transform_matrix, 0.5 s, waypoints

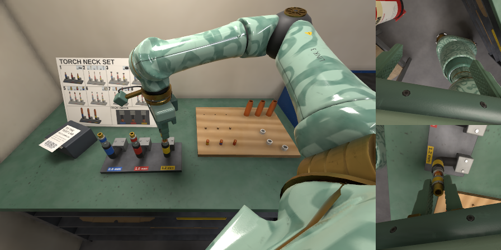R 444 -201 179, 0 -1 -100, 97 -25 0, 19. L 383 290 298, 0 0 -100, 0 -100 0, 110. Base. Head -40 44. Camera 156 -53 512, 55 -46 -69, -64 -77 0
right matrix: 0.255 0.967 0.002 0.444 0.967 -0.255 -0.010 -0.201 -0.009 0.005 -1.000 0.179; gripper: 0.019
left matrix: 1.000 0.002 0.000 0.383 0.002 -1.000 -0.001 0.290 0.000 0.001 -1.000 0.298; gripper: 0.110
base: 0.000 0.000 0.000
head: -0.698 0.766

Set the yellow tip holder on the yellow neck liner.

right matrix: 0.255 0.967 0.001 0.444 0.967 -0.255 -0.018 -0.200 -0.017 0.006 -1.000 0.169; gripper: 0.000
